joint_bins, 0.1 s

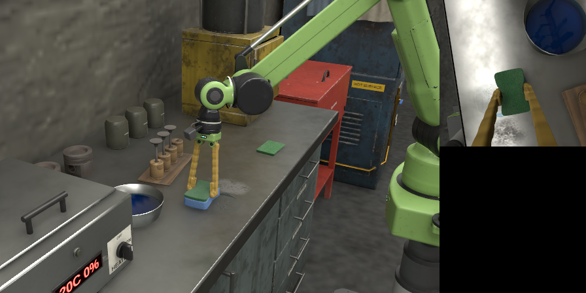R joints -39 29 128 8 84 -54, 592 486 36, -1 17 -98, 100 4 -1, 48. Torso joints 197. Camera 88 1465 641, 39 -83 -40, -90 -44 3

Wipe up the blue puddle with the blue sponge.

130 130 126 128 128 126 125 128
